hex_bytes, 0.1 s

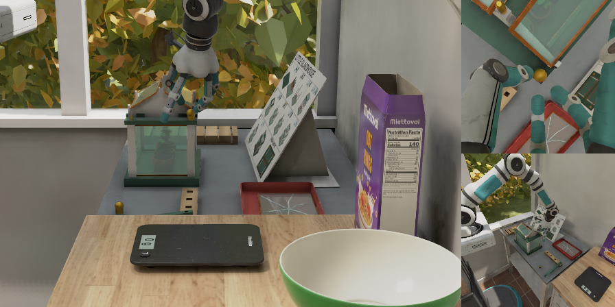R -89 387 1749, -12 94 32, 97 18 -17, 31, tips 0 -23 147, 107 -35 135, 14 20 147, -13 18 146, -105 -34 136. Base. Camera 594, 0 28 96, 100 -1 0

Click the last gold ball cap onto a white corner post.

7307D77B47E480B815CF6800800800800800800800800800800800800800800800800800800
